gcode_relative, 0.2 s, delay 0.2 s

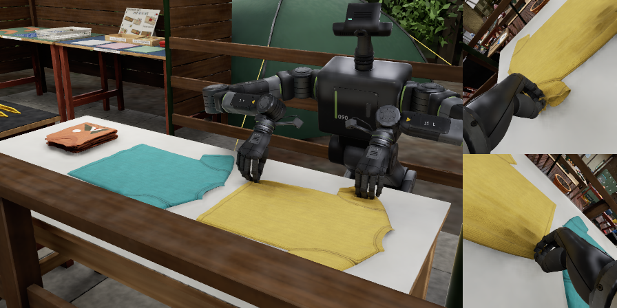R 535 -148 16, 1 0 -100, 100 0 1, 0, tips 18 46 121, 23 59 126, 4 54 123, -12 53 122, -28 55 109. L 458 156 16, 1 0 -100, -100 1 -1, 0, tips 17 -46 121, 21 -58 127, 4 -53 124, -12 -50 122, -27 -52 110. Base. Camera 1666 494 600, -78 -51 -36, -55 84 1

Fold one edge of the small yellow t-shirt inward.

T1 G91 G1 X1.6 Y-0.3 Z3.7 A-0.4 B0.4 C0.0 S0.0
T1 M100 (index) 0.1 -1.0 -0.5
T2 G91 G1 X4.0 Y-0.9 Z9.2 A-0.5 B0.6 C0.1 S0.0
T2 M100 (thumb) 0.2 -1.1 -0.8
T2 M100 (little) 0.0 1.5 0.0
